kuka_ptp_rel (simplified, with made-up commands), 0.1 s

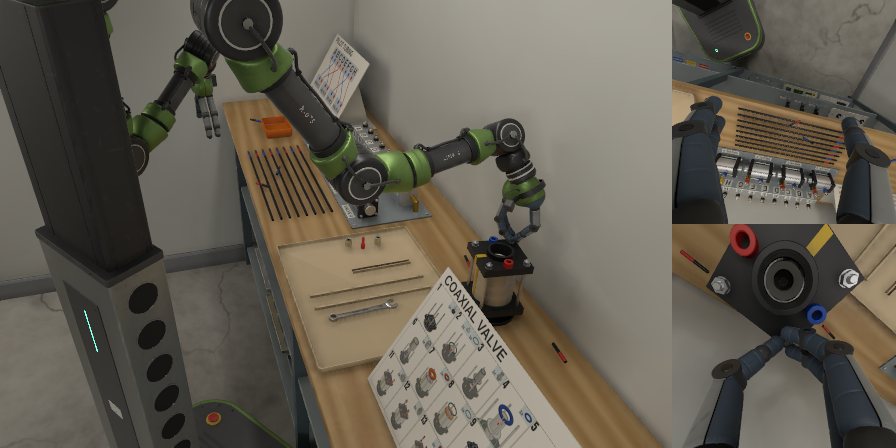R joints 28 28 71 -33 -77 -121, 575 -546 1047, 0 1 -100, -9 100 1, 0, tips 0 -9 146, 12 6 146, -12 8 146. L joints 7 -6 130 -34 -99 -135, 413 321 1136, 0 0 -100, 42 91 0, 126, tips 0 75 145, 12 -74 147, -12 -74 147. Torso joints 830. Base. Camera -518 -900 1780, 65 52 -55, 63 -78 1

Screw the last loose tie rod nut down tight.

R: PTP_REL {A1 -0.10, A2 2.35, A3 -3.88, A4 -0.16, A5 -5.84, A6 9.51}
R: SET_index({index_x 0.0, index_y 1.9, index_z 0.9})
L: PTP_REL {A1 0.00, A2 -0.03, A3 0.06, A4 0.00, A5 -0.01, A6 -0.01}
